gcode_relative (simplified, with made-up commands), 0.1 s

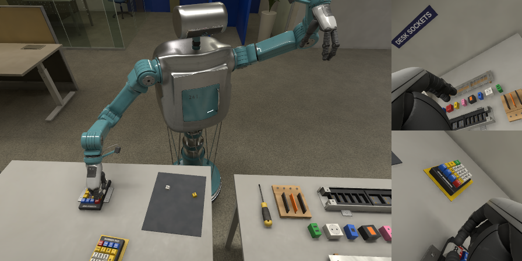R 383 -533 55, 0 0 -100, 93 -37 0, 4, tips 18 32 107, 18 59 108, 7 44 65. L 396 320 530, 0 0 -100, -100 0 0, 96, tips 15 12 123, 21 -106 124, 4 -106 125. Base. Camera 939 -332 819, -69 26 -68, 35 94 0

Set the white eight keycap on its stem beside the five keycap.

T1 G91 G1 X-7.4 Y-8.8 Z-2.5 A0.0 B0.0 C-0.2 S0.0
